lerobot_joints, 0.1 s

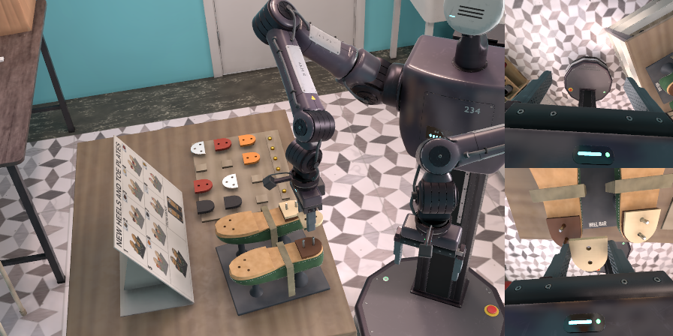R joints -22 132 19 127 -58 25 19, 387 -289 1010, 0 0 -100, -76 -66 0, 55. L joints 130 9 -118 83 -75 42 160, 510 34 1109, 0 0 -100, 0 -100 0, 110. Torso joints 730. Base. Camera 1447 171 2241, -64 -36 -67, -43 90 -8
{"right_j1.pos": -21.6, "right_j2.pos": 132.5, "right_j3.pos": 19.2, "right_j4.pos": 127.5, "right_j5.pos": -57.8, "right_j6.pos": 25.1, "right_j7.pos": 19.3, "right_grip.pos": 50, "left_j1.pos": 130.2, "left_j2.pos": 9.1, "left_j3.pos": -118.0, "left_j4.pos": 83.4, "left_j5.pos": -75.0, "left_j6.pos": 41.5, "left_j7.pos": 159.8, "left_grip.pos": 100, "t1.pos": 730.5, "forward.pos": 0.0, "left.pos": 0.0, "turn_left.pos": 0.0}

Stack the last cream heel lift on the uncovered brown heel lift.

{"right_j1.pos": -28.4, "right_j2.pos": 134.4, "right_j3.pos": 24.6, "right_j4.pos": 121.7, "right_j5.pos": -58.3, "right_j6.pos": 25.7, "right_j7.pos": 18.8, "right_grip.pos": 40, "left_j1.pos": 130.3, "left_j2.pos": 9.0, "left_j3.pos": -118.0, "left_j4.pos": 83.2, "left_j5.pos": -75.1, "left_j6.pos": 41.6, "left_j7.pos": 159.7, "left_grip.pos": 100, "t1.pos": 729.6, "forward.pos": 0.0, "left.pos": 0.0, "turn_left.pos": 0.0}
